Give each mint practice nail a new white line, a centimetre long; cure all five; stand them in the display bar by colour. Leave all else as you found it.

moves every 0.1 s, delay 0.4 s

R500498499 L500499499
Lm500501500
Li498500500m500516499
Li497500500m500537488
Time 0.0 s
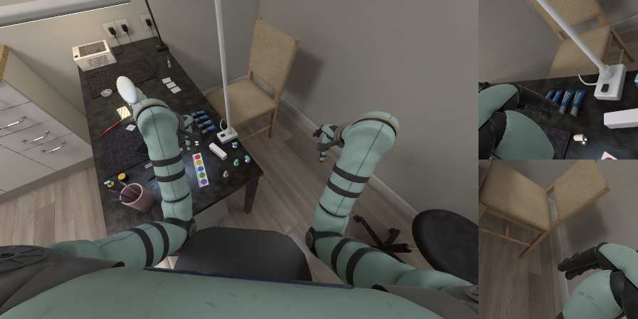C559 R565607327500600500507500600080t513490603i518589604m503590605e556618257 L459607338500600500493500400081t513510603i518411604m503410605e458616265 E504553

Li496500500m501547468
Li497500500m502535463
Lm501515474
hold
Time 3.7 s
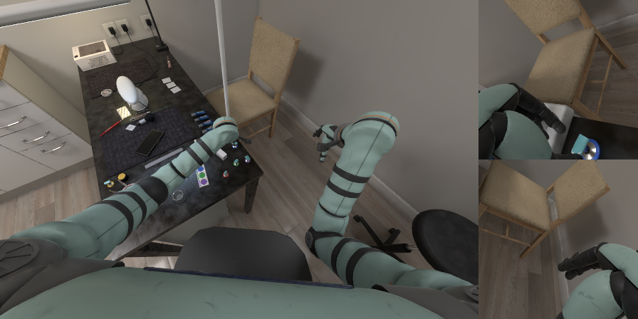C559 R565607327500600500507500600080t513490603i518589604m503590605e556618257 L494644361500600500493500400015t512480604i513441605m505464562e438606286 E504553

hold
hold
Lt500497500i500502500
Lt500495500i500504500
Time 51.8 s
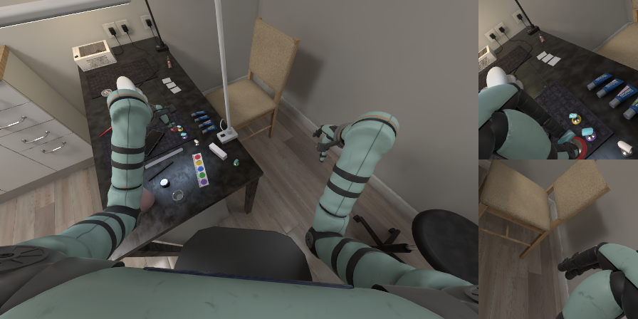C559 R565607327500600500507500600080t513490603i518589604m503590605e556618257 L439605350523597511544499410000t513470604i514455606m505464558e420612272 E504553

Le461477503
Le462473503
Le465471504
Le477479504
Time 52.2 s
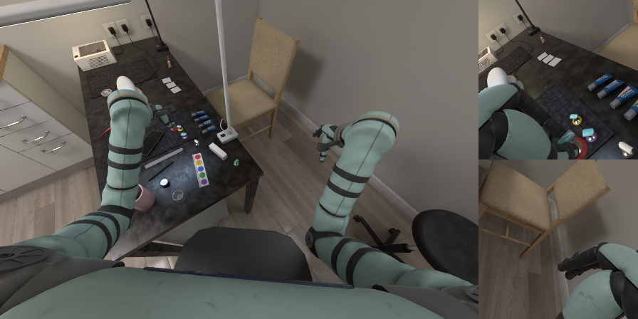C559 R565607327500600500507500600080t513490603i518589604m503590605e556618257 L439605350523597512544500410000t513470604i514455606m505464558e414610271 E504553

hold
hold
hold
L490511514
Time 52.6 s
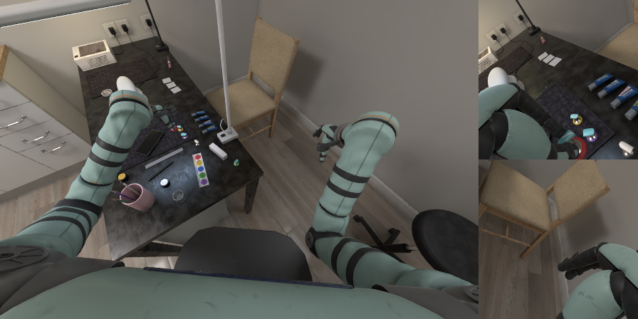C559 R566607327500600500507500600080t513490603i518589604m503590605e557618257 L439605350523597512544500410000t513470604i514455606m505464558e398599273 E504553

L479524529
L475529534
L475529535
L476528534
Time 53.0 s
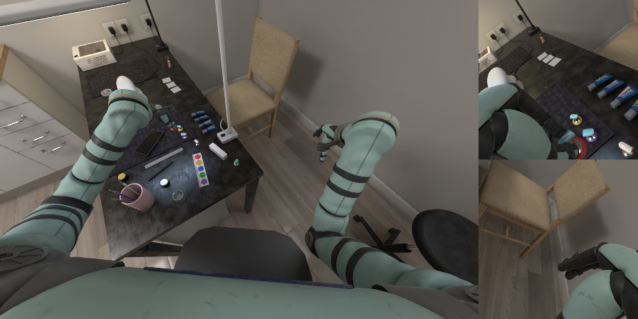C559 R566607327500600500507500600080t513490603i518589604m503590605e556618257 L439605350523597511544500410000t513470604i514455606m505464558e396597273 E504553

L476527534501500500500
L476527534t499497499
L476528534
L475528534
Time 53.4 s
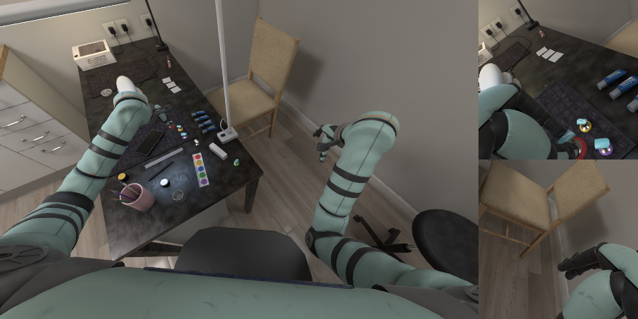C559 R566607327500600500507500600080t513490603i518589604m503590605e556618257 L429617364524597510544499410000t513470604i514455606m505464558e397596274 E504553

L476527534
L479526530
L483523524
L490518513
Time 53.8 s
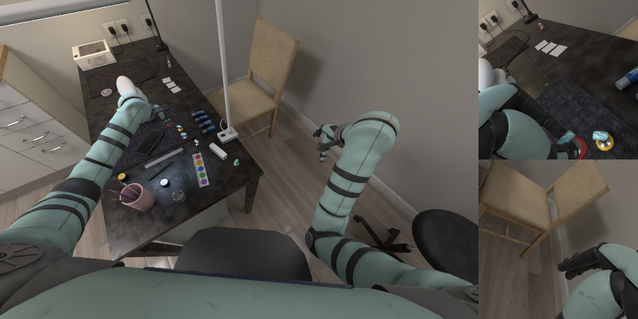C559 R566607327500600500507500600080t513490603i518589604m503590605e556618257 L419630380524596510543498410000t512470604i514455606m505464558e401594282 E504553

L497514504
L500510500
L500505499t501496499
L501502498
